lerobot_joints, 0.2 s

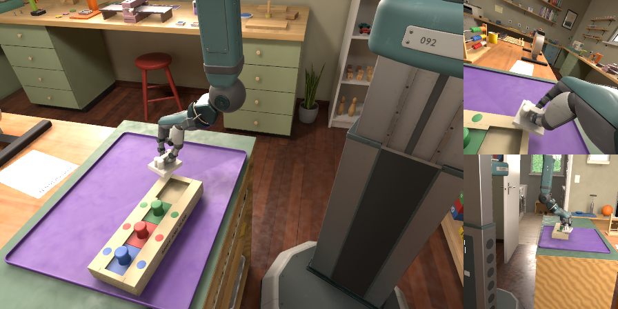R joints 70 74 109 -50 31, 262 -470 103, 37 -11 -92, -8 -99 9, 3, tips 16 33 124, 16 58 126, 7 43 68. Torso joints 877. Base. Camera 597 4 568, -60 -48 -64, -60 80 -2
{"j1.pos": 70.2, "j2.pos": 74.5, "j3.pos": 108.9, "j4.pos": -50.4, "j5.pos": 31.2, "grip.pos": 3, "thumb_x.pos": 15.6, "thumb_y.pos": 33.0, "thumb_z.pos": 124.5, "index_x.pos": 16.2, "index_y.pos": 58.2, "index_z.pos": 126.0, "middle_x.pos": 6.7, "middle_y.pos": 43.4, "middle_z.pos": 68.3, "t1.pos": 876.9, "forward.pos": 0.0, "left.pos": 0.0, "turn_left.pos": 0.0}

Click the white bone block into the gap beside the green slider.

{"j1.pos": 66.0, "j2.pos": 74.9, "j3.pos": 112.1, "j4.pos": -54.4, "j5.pos": 28.8, "grip.pos": 0, "thumb_x.pos": 16.3, "thumb_y.pos": 38.2, "thumb_z.pos": 123.2, "index_x.pos": 16.7, "index_y.pos": 52.6, "index_z.pos": 124.3, "middle_x.pos": 6.6, "middle_y.pos": 43.4, "middle_z.pos": 68.5, "t1.pos": 876.9, "forward.pos": 0.0, "left.pos": 0.0, "turn_left.pos": 0.0}
